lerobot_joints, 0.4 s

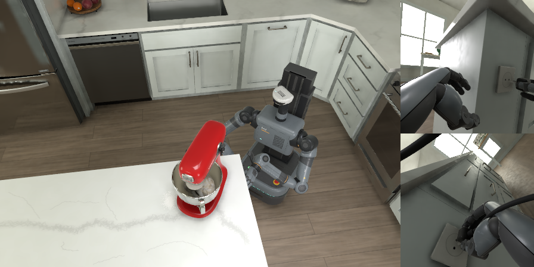R joints 15 38 -22 128 -14 -53 148, 616 -161 699, 76 65 2, 65 -75 -13, 23, tips 12 28 122, 25 66 125, 6 70 125, -13 57 121. L joints 28 20 -48 127 -31 -79 100, 546 -16 655, 69 -49 -54, -73 -52 -45, 55, tips 17 -11 124, 27 -83 124, 6 -83 124, -16 -83 121. Torso joints 181. Base. Camera 1445 395 2255, -52 -39 -76, -58 81 -2
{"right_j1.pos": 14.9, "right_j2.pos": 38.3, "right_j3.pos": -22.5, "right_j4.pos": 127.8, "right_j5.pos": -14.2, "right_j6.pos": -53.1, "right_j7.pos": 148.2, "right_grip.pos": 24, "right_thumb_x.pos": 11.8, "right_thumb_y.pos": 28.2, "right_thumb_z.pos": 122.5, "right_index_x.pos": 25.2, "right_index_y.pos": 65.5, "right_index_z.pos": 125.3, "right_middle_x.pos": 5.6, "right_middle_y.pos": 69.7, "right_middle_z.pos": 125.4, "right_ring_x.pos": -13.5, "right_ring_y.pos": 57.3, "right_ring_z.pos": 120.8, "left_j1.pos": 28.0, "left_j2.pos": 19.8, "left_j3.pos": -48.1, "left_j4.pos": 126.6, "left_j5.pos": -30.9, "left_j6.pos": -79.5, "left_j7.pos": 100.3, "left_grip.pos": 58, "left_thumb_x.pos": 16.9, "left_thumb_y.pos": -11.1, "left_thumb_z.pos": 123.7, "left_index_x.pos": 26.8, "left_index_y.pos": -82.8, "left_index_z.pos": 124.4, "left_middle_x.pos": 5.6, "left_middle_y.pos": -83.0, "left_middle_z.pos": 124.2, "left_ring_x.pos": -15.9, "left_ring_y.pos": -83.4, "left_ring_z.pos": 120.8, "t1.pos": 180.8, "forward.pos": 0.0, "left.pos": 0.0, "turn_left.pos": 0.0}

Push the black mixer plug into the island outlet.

{"right_j1.pos": 14.6, "right_j2.pos": 34.8, "right_j3.pos": -23.0, "right_j4.pos": 127.8, "right_j5.pos": -16.8, "right_j6.pos": -53.9, "right_j7.pos": 149.3, "right_grip.pos": 9, "right_thumb_x.pos": 23.9, "right_thumb_y.pos": 76.1, "right_thumb_z.pos": 96.7, "right_index_x.pos": 22.3, "right_index_y.pos": 33.5, "right_index_z.pos": 111.0, "right_middle_x.pos": 5.6, "right_middle_y.pos": 49.6, "right_middle_z.pos": 117.5, "right_ring_x.pos": -13.8, "right_ring_y.pos": 58.0, "right_ring_z.pos": 120.8, "left_j1.pos": 28.0, "left_j2.pos": 19.8, "left_j3.pos": -48.1, "left_j4.pos": 126.6, "left_j5.pos": -30.9, "left_j6.pos": -79.5, "left_j7.pos": 100.3, "left_grip.pos": 58, "left_thumb_x.pos": 16.9, "left_thumb_y.pos": -11.0, "left_thumb_z.pos": 123.7, "left_index_x.pos": 26.6, "left_index_y.pos": -83.2, "left_index_z.pos": 124.5, "left_middle_x.pos": 5.6, "left_middle_y.pos": -83.4, "left_middle_z.pos": 124.3, "left_ring_x.pos": -16.3, "left_ring_y.pos": -83.7, "left_ring_z.pos": 120.8, "t1.pos": 180.6, "forward.pos": 0.0, "left.pos": 0.0, "turn_left.pos": 0.0}
